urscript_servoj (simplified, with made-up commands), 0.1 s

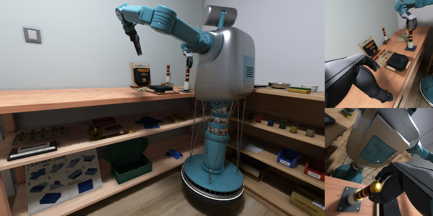R joints 103 31 -81 99 131 -90 -75, 380 -80 1043, 0 1 -100, -84 55 0, 42, tips 16 18 124, 24 75 125, 6 76 125. L joints 73 101 -47 97 133 -84 -27, 356 449 1102, -19 -28 -94, -82 58 0, 81, tips 15 1 124, 21 -95 126, 5 -95 125. Torso joints 266. Base. Camera -459 1005 996, 70 -67 -24, -68 -73 5
right: servoj([1.8001, 0.5403, -1.4202, 1.7327, 2.2889, -1.5784, -1.3027])
right: rq_move(143)
right: set_thumb([0.016, 0.018, 0.124])
right: set_index([0.024, 0.075, 0.125])
right: set_middle([0.006, 0.076, 0.125])
left: servoj([1.2721, 1.7712, -0.8224, 1.6940, 2.3179, -1.4689, -0.4638])
left: rq_move(40)
left: set_thumb([0.015, 0.001, 0.124])
left: set_index([0.021, -0.095, 0.126])
left: set_middle([0.005, -0.095, 0.125])
set_torso([0.266])
set_base([0.000, 0.000, 0.0000])

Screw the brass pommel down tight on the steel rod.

right: servoj([1.8093, 0.3844, -1.4330, 1.6091, 2.2979, -1.8304, -1.6498])
right: set_thumb([0.016, 0.017, 0.124])
right: set_index([0.024, 0.074, 0.125])
left: rq_move(41)
left: set_index([0.021, -0.096, 0.125])
set_base([0.000, 0.000, -0.0001])
